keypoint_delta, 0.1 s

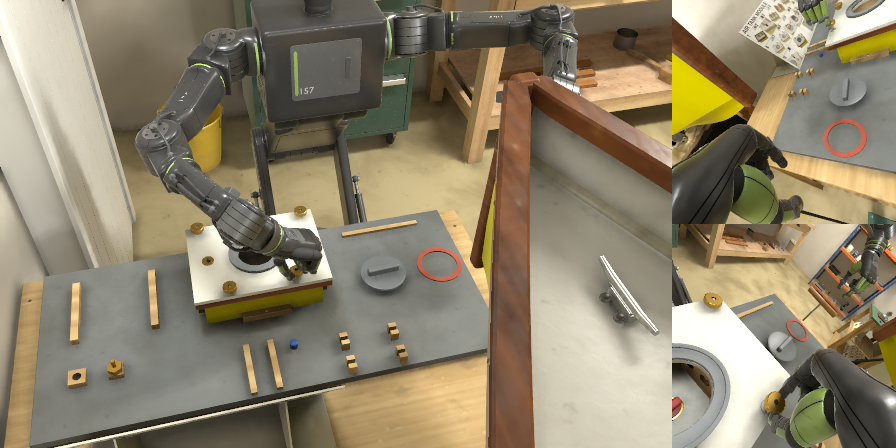R -64 951 838, 0 100 0, 87 0 49, 8, tips 15 30 124, 15 61 125, 7 45 63, -10 43 56, -22 41 51. L 369 904 998, 0 100 -1, 54 1 84, 22, tips 15 -21 124, 15 -73 125, 7 -43 74, -10 -40 66, -21 -39 60. Base. Camera 1095, 1 70 71, 100 -1 0

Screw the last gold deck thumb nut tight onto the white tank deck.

R499502499507500505492500497t503516496i503484494m500500500r500499500l501500500 L500500500497500496502500504t500501500i500500500m500500500r500500499l500500500 B500500500
